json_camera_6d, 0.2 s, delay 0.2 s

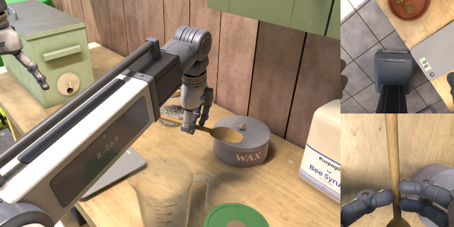R 67 34 832, 9 75 66, 47 -61 64, 5, tips 0 -13 129, 12 9 131, -12 9 130. L -390 -70 795, 2 85 53, 100 -4 2, 126, tips 0 75 145, 12 -74 147, -12 -74 147. Camera 619, -3 -85 -53
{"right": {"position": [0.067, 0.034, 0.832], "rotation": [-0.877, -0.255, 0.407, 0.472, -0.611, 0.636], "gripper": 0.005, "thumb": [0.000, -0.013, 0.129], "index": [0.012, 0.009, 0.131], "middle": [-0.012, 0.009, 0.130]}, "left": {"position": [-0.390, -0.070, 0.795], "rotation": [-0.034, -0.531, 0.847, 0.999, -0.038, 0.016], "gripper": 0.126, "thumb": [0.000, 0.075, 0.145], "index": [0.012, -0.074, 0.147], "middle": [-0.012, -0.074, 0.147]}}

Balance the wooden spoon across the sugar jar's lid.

{"right": {"position": [0.031, -0.035, 0.897], "rotation": [-0.878, -0.255, 0.406, 0.472, -0.611, 0.636], "gripper": 0.000, "thumb": [0.000, -0.008, 0.126], "index": [0.012, 0.005, 0.128], "middle": [-0.012, 0.006, 0.128]}, "left": {"position": [-0.390, -0.070, 0.795], "rotation": [-0.034, -0.531, 0.847, 0.999, -0.038, 0.017], "gripper": 0.126, "thumb": [0.000, 0.075, 0.145], "index": [0.012, -0.074, 0.147], "middle": [-0.012, -0.074, 0.147]}}
